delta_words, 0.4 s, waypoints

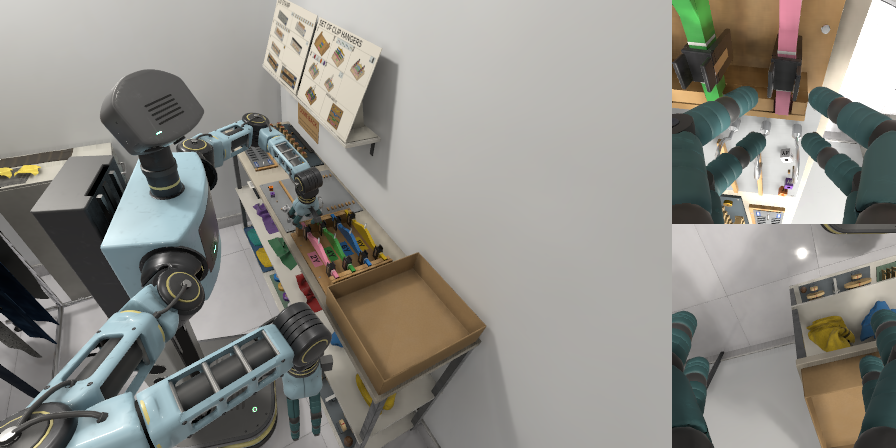R -19 659 244, 0 100 0, -20 0 98, 112, tips 19 -66 131, 19 66 131, -19 66 131, -19 -66 131. L -58 783 874, -7 96 26, -86 8 -51, 33, tips 19 24 131, 19 -25 131, -19 -21 130, -19 21 131. Base. Camera 874, 5 67 74, 100 -7 0

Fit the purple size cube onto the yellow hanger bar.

R right 0 tipaway 0 L left 37 up 25 away 59 tipnear 5 ccw 43 tipright 11 close 30t500483495i500525492m500524492r500476491 B500500500
